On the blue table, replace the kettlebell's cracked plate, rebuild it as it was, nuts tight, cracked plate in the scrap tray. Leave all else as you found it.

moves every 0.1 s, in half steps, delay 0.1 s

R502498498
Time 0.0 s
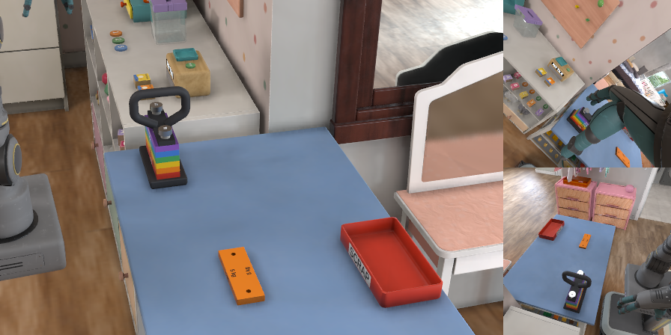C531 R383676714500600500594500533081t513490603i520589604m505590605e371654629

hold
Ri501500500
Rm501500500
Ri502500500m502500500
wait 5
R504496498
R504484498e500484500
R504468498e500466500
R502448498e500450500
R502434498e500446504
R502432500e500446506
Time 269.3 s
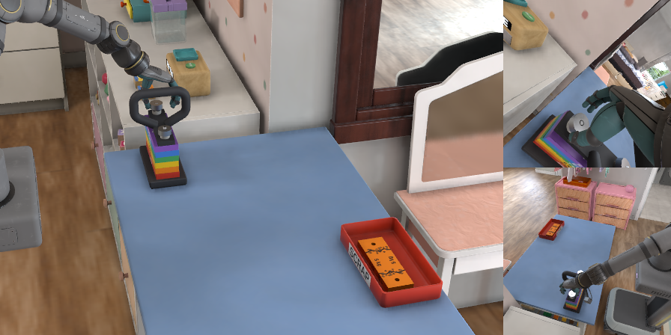C531 R448732706500600500597500526048t512508604i520569605m505568605e376647646

hold
Rt501503500
Rt501504501
R505500508
R508500525t501505500
R521500534
R537500533t501506500
R549500512t500507500
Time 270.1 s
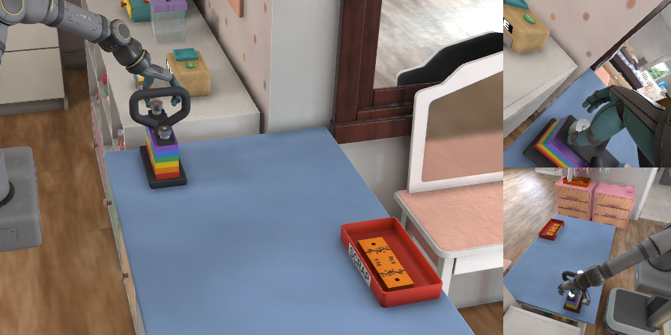C531 R449732709500600500597500526049t514507605i520569605m505568605e377649648

R551500488t498507500
R537500467t496505499
R518500450t494502499
R494500450t494498499
R469500460500500500500t495495500
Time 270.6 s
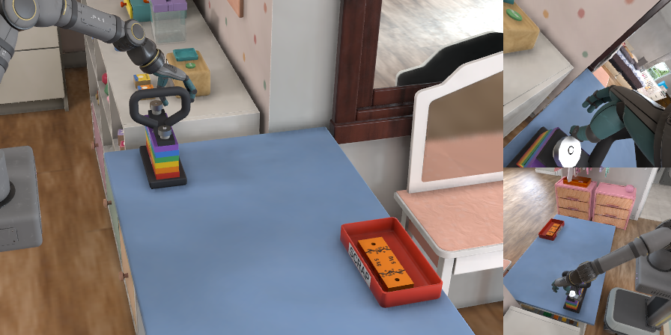C531 R457731708500600500597500526039t515517604i520569605m505568605e382650648

R456500481t497494500
R452500506t499493501
R464500529t502493501
R484500545t504495501
R508500548t506498500
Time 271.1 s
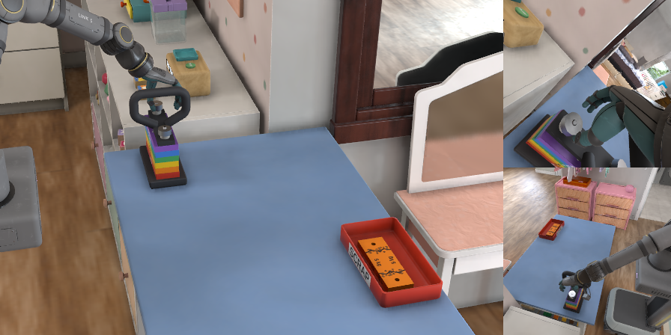C531 R450732704500600500597500526046t507509604i520569605m505568605e377647646

R531498538t506502500
R547498516t504505500
R552498492t502507500
R542500469t499507500
R522500450t495506500
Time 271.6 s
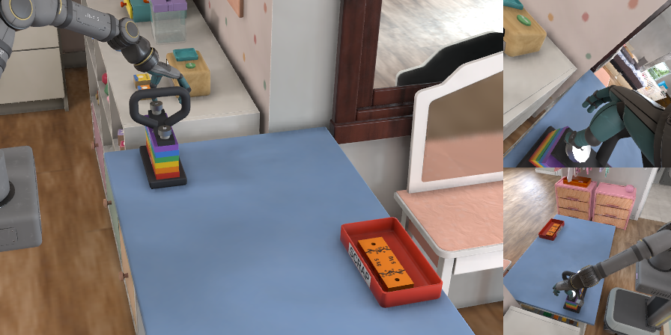C531 R454732711500600500597500525050t518506604i520569605m505568605e381652649

R498500446t491503500
R472500456t491498500
R456500480t494495500
R452500506t497493500
R462500527t500493501
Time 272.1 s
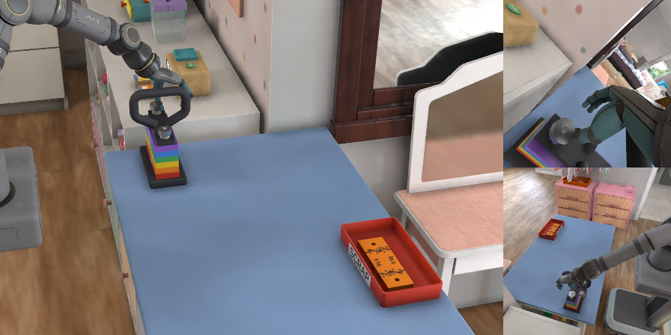C531 R454732703500600500597500525040t510516604i520569605m505568605e379647646

R482500544t503494501
R506500548t505497501
R531498540t506501500
R546498518t505505500
R552498494t503507500
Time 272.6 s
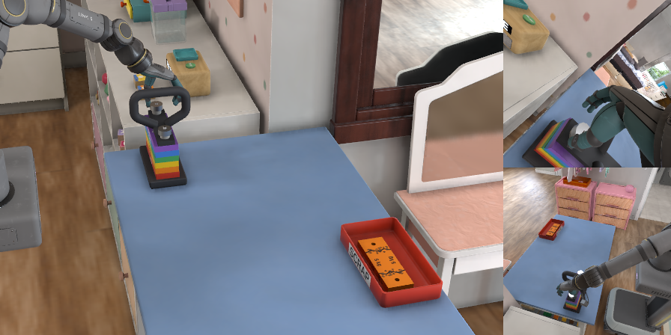C531 R450732710500600500597500526053t512503605i520569605m505568605e378650649

R542500469t499508500
R524500452t496507500
R502500446t491504500
R474500456t491498500
R456500478t493495500
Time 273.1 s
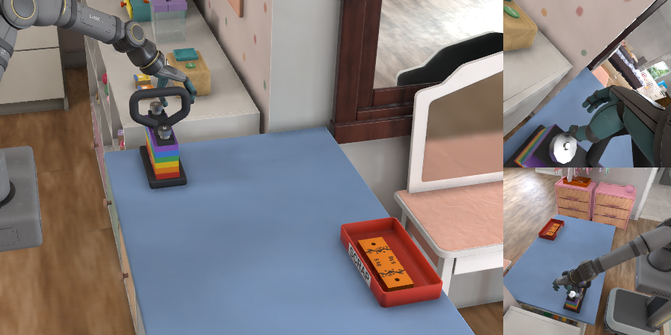C531 R457731706500600500597500525039t516517604i520569605m505568605e382649647

R450500504t497493500
R459500517t499493500
R475500518t502494500
R489498513t505497501
R498498504t505498501
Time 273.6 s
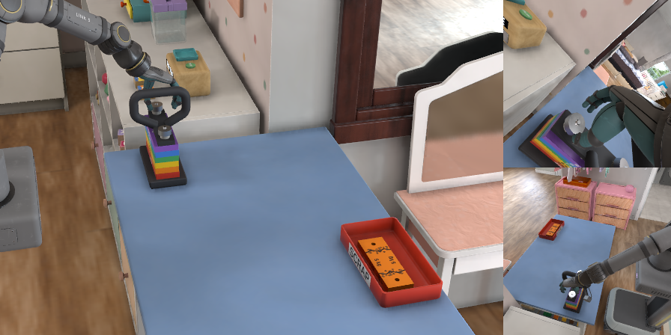C531 R449732705500600500597500526047t507509604i520569605m505568605e376647646

Rt505500501
Rt504502500
hold
Rt501503500
R502500502
R505500516t500503500
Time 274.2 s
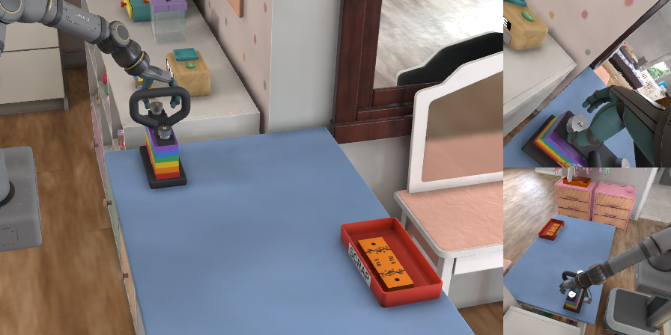C531 R448732706500600500597500526048t514508605i520569605m505568605e376647646

R513500531t500504500
R527498534
R540498527t500505500
R548500504t499506500
R549500482t497506499
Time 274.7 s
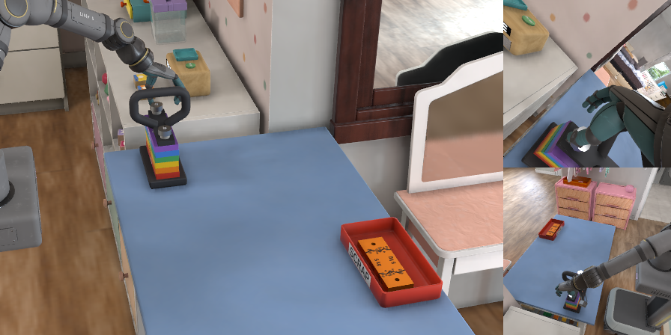C531 R451732711500600500597500526048t515508605i520569605m505568605e379651649

R533500461
R514500449t494501499
R488500453t495498500
R469500464t496496500
R457500485t498495501
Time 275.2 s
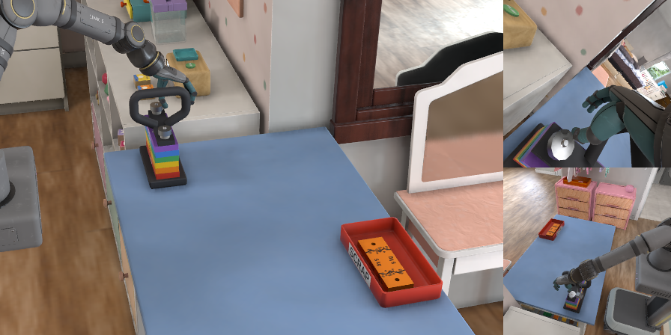C531 R457732705500600500597500525040t512516604i520569605m505568605e382649647

R452500504t500494501
R455498518t501494501
R460498521500498500500t504500500i500498500m500498500
R473500510500486500500t505507500
R484502497500466500500t503515498i499494499m500495499
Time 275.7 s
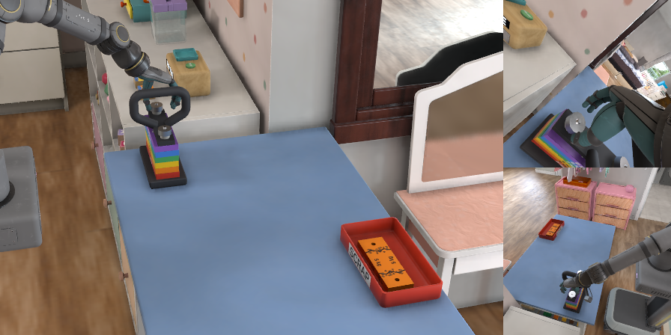C531 R448732705500600500597500526046t510509605i520568605m505568605e376647646

R493504491500436502500t502521496i499491499m500492498
R497502492500410502500t500497500i500501500m500501500
R500500496500394502500t500490501i501503500m500503501e621470410
R502496500500388500500t499487501i501504500m500504501
R502494502502386500500t500494500e642514398
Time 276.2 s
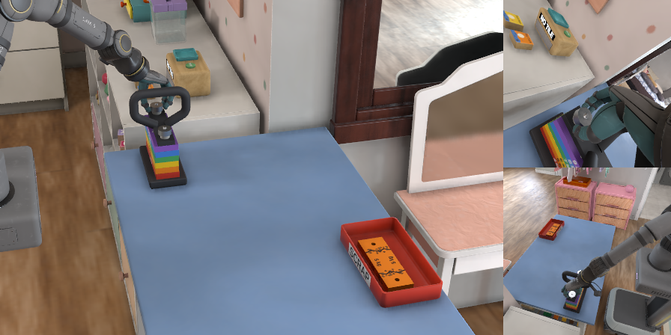C531 R445733705499600499577502564035t513517604i520565605m505565605e386641637

R504490502504378500500t500499500
R506486502506384502500
R508484501508416501500
hold
hold
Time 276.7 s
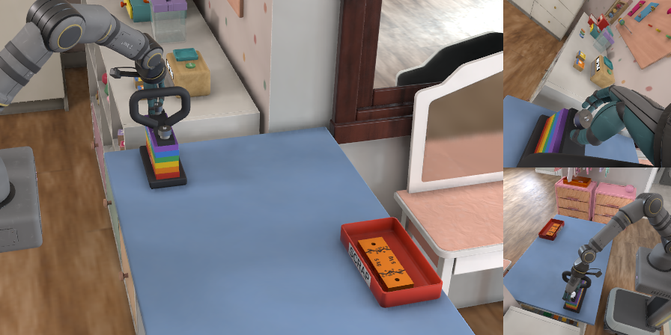C531 R445733705500600499509501600042t513512604i520566605m505566605e413647619

Rt500504500i500496500m500496500
R500500498t500505500i500495500m500495500
R500500498500500500500t500505500
Rt500504500i500496500m500495500
Rt500504500i500496500m500495500
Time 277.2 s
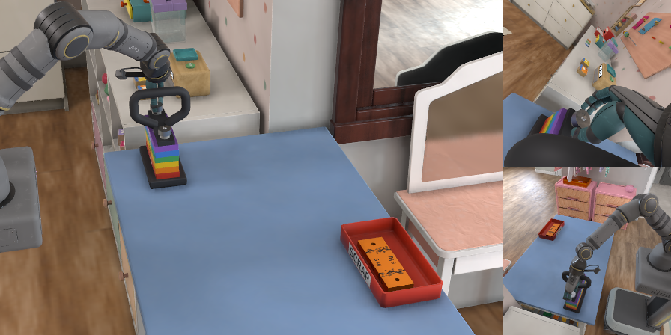C531 R446732705500600500502500600034t513516604i520562605m505562605e415649617

Ri500496500
Rt500504500i500496500
Rt500499500i500496500m500501500
Rt500504499i499499500m500498499
Rt501511497i499496499m500494498
Rt501514497i499495499m500492498
Rt501514497i499494498
R500498498500510500500i499493498m500492498
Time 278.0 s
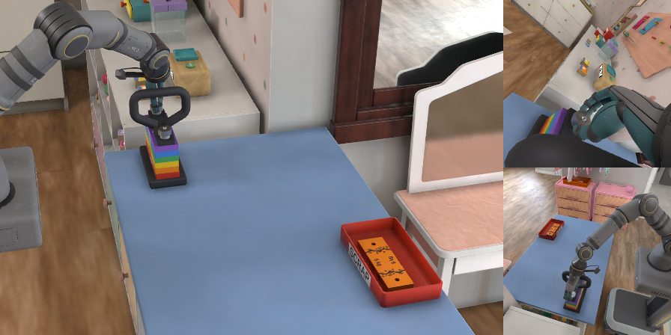C531 R446732705500600500502500600024t513521604i520557605m505558605e415649617

R500500498500538500500
R500500498498570500500
R500502498498592500500
R500500496500602500500t501515496i499493498m499491497
R502500496502604500500t502517495i499492498m499490496e359476596
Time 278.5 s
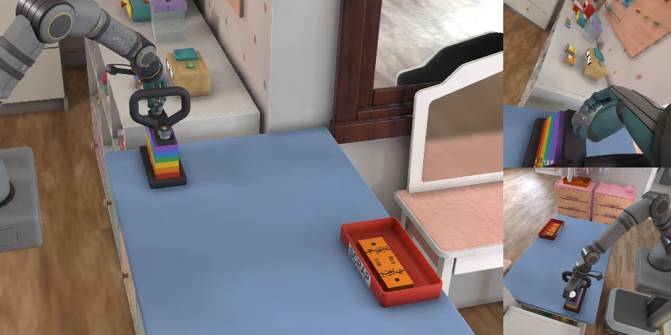C531 R445732705500600499538501592024t512521604i520557605m506558605e406643623

R502500496502606500500t503518495i499491498m499489496
R504498496500606500500
R504498496500606498500e371544593
R504496496500606496500m500488496
R502496496500608496500
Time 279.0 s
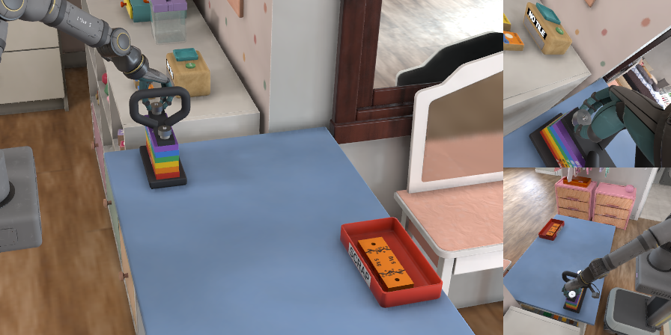C531 R445732705498600500590502544023t511522604i521556605m505558605e379643642

R502496496498608496500
R502496496498608498500t506518495
R502498494498608498500
R501498492498598498500t509518495
R499498490498568500500
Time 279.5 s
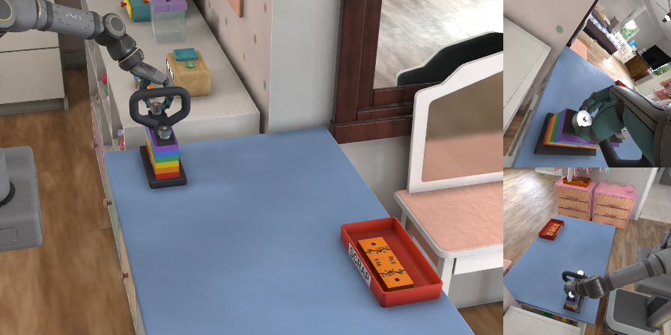C531 R446732706500600501596501472023t508522604i521555605m506559606e368658655

R497498492498538500500t511519494i497493498
hold
Ri497491497m499492497
hold
Rt510517495i498491497m500492497
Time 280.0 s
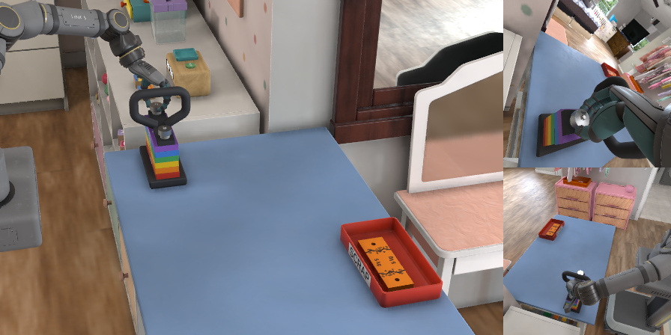C531 R446732705500600500587500451022t509522604i520557605m505556605e371665658

R502498500500500500500t505508499i499496499m500497499
Rt500499500i501500500m501500500
Rt500499500i500501500m500501500
R500500500500498500500t501499500i500502500m500502500
R500500498500468500500t501498500i500502500m500502500
R502500498500428500500t501496500i500504500m500503500
R502498498502392502500t502490500i500509500m500510500
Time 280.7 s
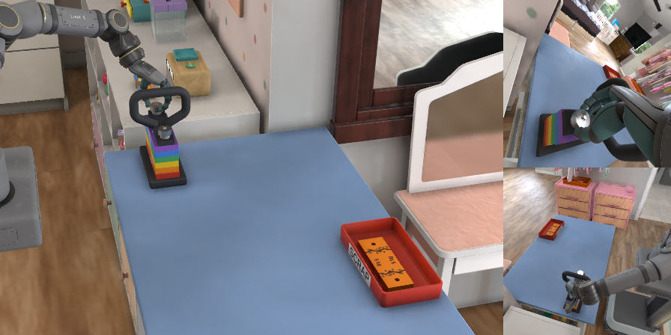C531 R446732705500600500591500459028t509519604i521560605m505559605e371664658

R500498496500376500500t503491500m500510500
R498498496500398500500t503494500m500507500
R498498498500436498500i499502500
hold
Rt501503500i500499500m500499500
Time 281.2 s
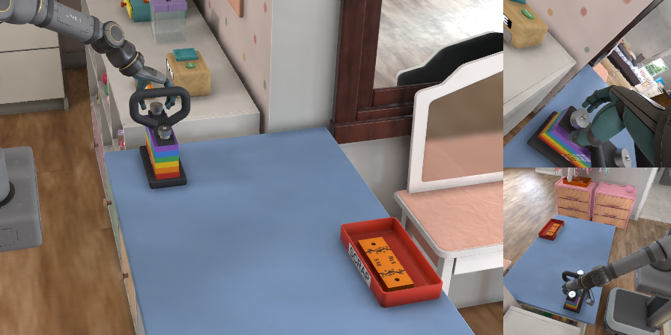C531 R446732705500600500597500524046t512510604i520568605m505569605e370648648

Rt501506500i500495500m500495500
hold
Rt500505500i500495500m500495500
Rt500504500i500495500m500495500
Ri500495500m500495500
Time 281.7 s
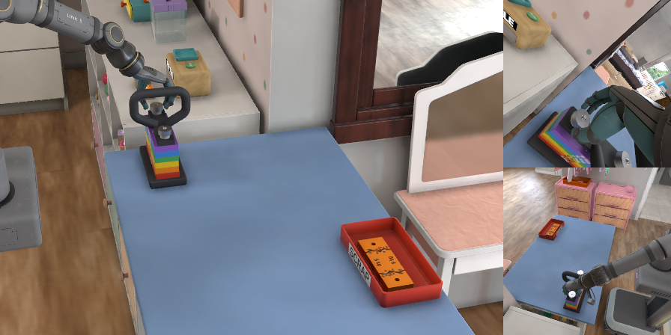C531 R445732705500600500597500526034t513516604i520563605m505563605e371648648

Rt500503500i500495500m500495500
Rt500503500i500495500m500495500
Rt500503500i500501500m500495500
Rt500499500i500499500m500499500
Rt500508499i499495499m500496499
Rt501514497i499491498m500493497
Rt501511498i499494499m500494498
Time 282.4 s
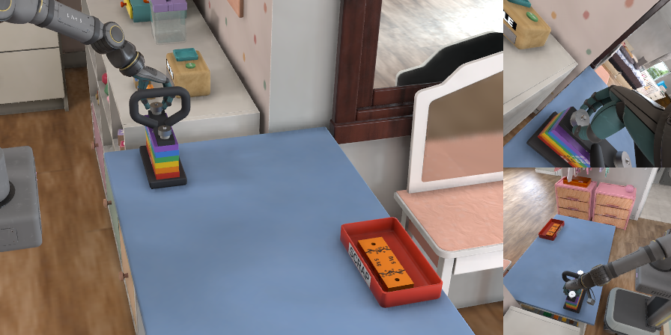C531 R446732705500600500597500526026t513520604i520558605m505558606e371648648

R502500498500520500500t501511497i499493498m500494497
R502500498500548500500t501512497m500493497
R502500498500574500500t501513497
R502500498500586500500t502514496i499492498m499492497
R500498496500590500500t503516496m499491497
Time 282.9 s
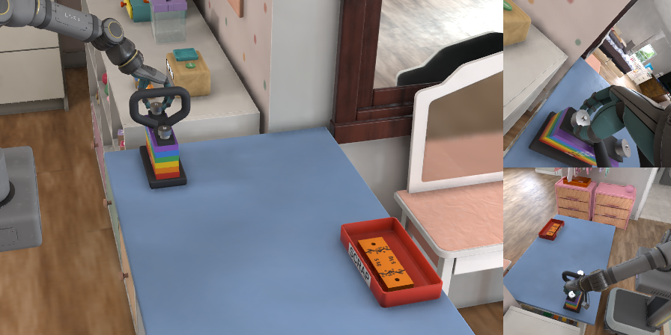C531 R446732706500600500600500500024t511521604i521557605m506558605e368652651

R500498494500592500500t505517495i498492498m499490496
R499500492500572500500m499488496
R500500494500546500500t508517495
Rt508517495m500492497
hold
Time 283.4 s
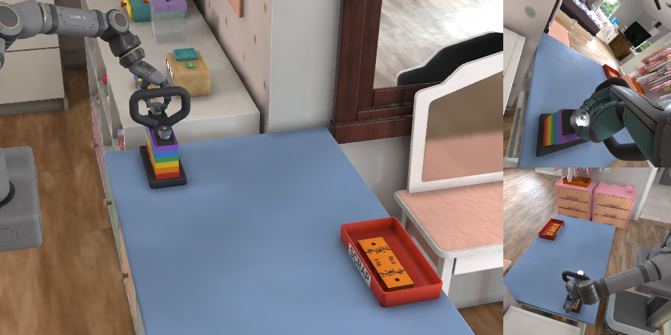C531 R446732705500600500588500452022t509522604i521557605m505556604e371664658

hold
Rt510517495i498491497
Rt507511497i499494498m500495498
R500498500500500500500t502503500i500499500m500499500
Rt500499500i500501500m500501500
R502498500500498500500t500499500i500501500m500501500
R502500498500486500500t500498500i500502500m500501500
R502500498500448500500t501497500i500502500m500502500
R502498498502410500500t502493500i499507500m500507500
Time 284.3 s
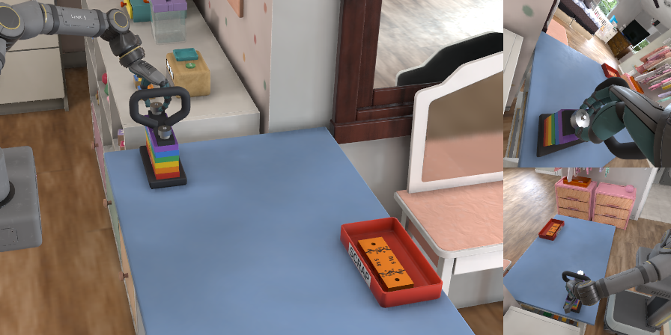C531 R446732705500600500588500453026t508520604i521559605m506558605e371665658

R500498496500382500500t503491500i499509500m500511500
R498498496500382500500t503493500m500508500
R498500498500416500500t503496501
R500498500
hold
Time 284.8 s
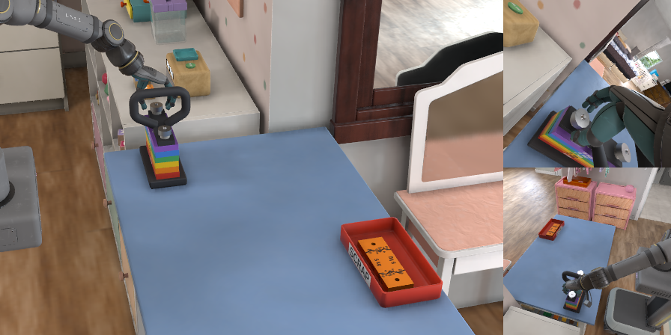C531 R446732705500600500598500519045t511511604i520568605m506568605e370649649

hold
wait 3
R502500498
hold
hold
R502478498
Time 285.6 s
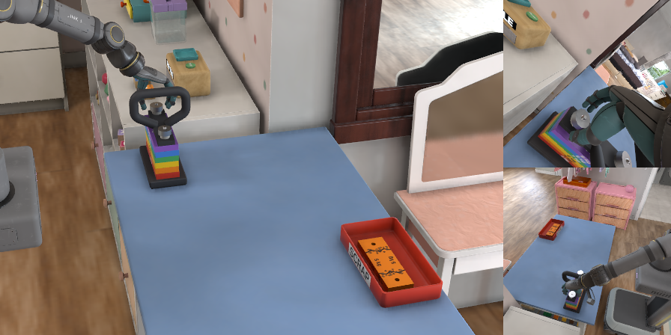C531 R446732705500600500597500525046t512510605i520568605m506569605e371648648

R502450498
R502410498
R502382496
R503366490
R508366475
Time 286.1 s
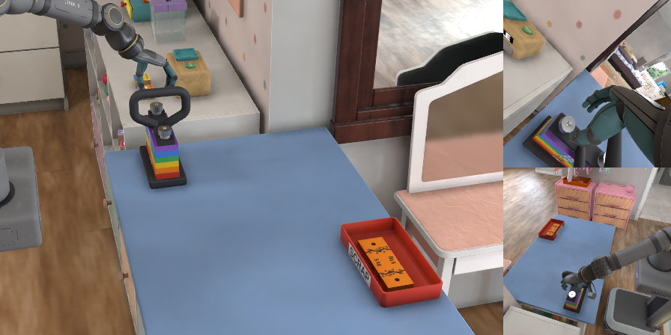C531 R446718705500600500597500525046t512510605i520568605m506569605e371643644

R517394442
R525424410
R532456381
R535476365
R539486358
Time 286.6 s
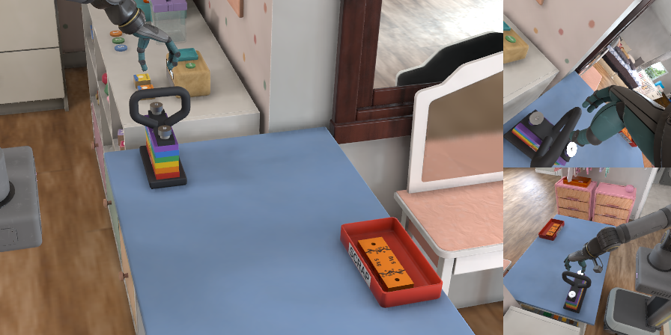C531 R450700690500600500597500525046t512510605i520568605m506569605e371633630

R538490354
R538492354
R537492359
R532494379
R526494406
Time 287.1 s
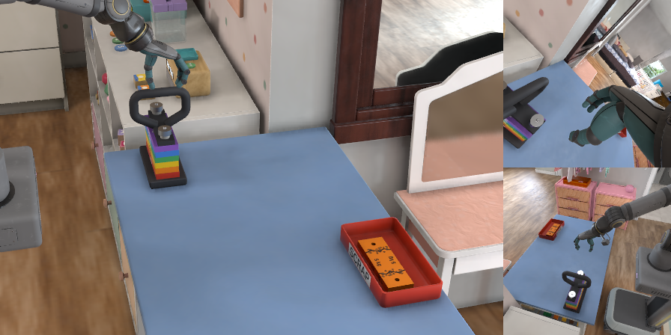C531 R457698661500600500597500525046t512510605i520568605m506569605e374625609

R515496443
R508498471
hold
R502500498
hold
